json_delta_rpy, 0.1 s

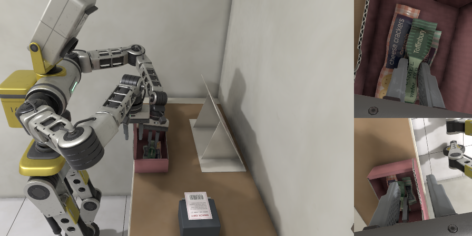R 339 -163 226, 0 9 -100, -100 -1 0, 37. L 409 0 60, -13 -34 -93, -99 -1 14, 16. Base. Camera 391 -981 808, 10 85 -52, 99 -9 6

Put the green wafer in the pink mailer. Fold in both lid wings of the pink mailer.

{"left": {"position": {"x": -0.7, "y": -0.1, "z": -2.2}}}
